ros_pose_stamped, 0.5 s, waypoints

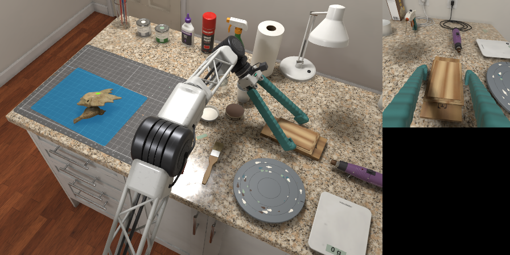R 1072 -277 955, -6 -79 -61, -100 7 0, 128. Camera 192 -241 1951, 56 26 -78, 44 -90 2
pose: {position: {x: 1.0716, y: -0.2772, z: 0.9548}, orientation: {x: 0.612, y: -0.657, z: 0.298, w: 0.323}}
gripper: {position: 0.1279}

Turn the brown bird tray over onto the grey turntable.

pose: {position: {x: 1.0631, y: -0.2469, z: 1.0050}, orientation: {x: 0.670, y: -0.595, z: 0.296, w: 0.330}}
